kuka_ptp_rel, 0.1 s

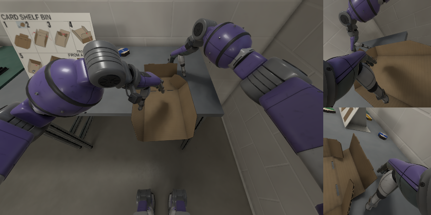R joints 101 18 -62 50 78 -68 -15, 670 -78 909, -17 1 -99, 74 67 -12, 96, tips 16 -13 123, 21 101 126, 4 107 125, -12 107 122. L joints 81 38 -53 131 50 -87 31, 438 39 952, 5 4 -100, -74 68 -1, 96, tips 15 12 123, 21 -106 124, 4 -106 125, -12 -107 122. Torso joints 407. Base. Head 0 55. Camera 167 0 1276, 57 0 -82, 0 -100 0

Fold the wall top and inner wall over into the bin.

R: PTP_REL {A1 0.01, A2 -0.03, A3 0.00, A4 -0.06, A5 0.00, A6 0.00, A7 -0.02}
L: PTP_REL {A1 -0.05, A2 2.03, A3 0.48, A4 -0.13, A5 2.58, A6 1.88, A7 -5.00}
